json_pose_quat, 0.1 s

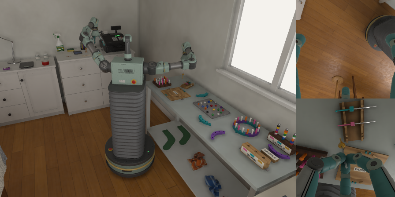R 381 -545 207, -2 -2 -100, -97 -24 3, 1, tips 0 -8 147, 5 5 146, -8 4 147. L 498 414 399, 0 0 -100, 0 -100 0, 142, tips 0 82 147, 71 -41 147, -71 -41 147. Base. Camera -1811 -292 1044, 87 5 -49, 7 -100 2
{"right": {"position": [0.381, -0.545, 0.207], "rotation": [0.016, 0.788, -0.616, -0.003], "gripper": 0.001, "thumb": [0.000, -0.008, 0.147], "index": [0.005, 0.005, 0.146], "middle": [-0.008, 0.004, 0.147]}, "left": {"position": [0.498, 0.414, 0.399], "rotation": [0.000, 1.000, 0.000, -0.001], "gripper": 0.142, "thumb": [0.000, 0.082, 0.147], "index": [0.071, -0.041, 0.147], "middle": [-0.071, -0.041, 0.147]}, "base": [0.000, 0.000, 0.000]}

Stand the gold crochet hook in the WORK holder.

{"right": {"position": [0.391, -0.564, 0.218], "rotation": [0.047, 0.726, -0.686, -0.007], "gripper": 0.000, "thumb": [0.000, -0.001, 0.143], "index": [0.002, 0.003, 0.144], "middle": [-0.005, 0.000, 0.144]}, "left": {"position": [0.498, 0.414, 0.398]}}
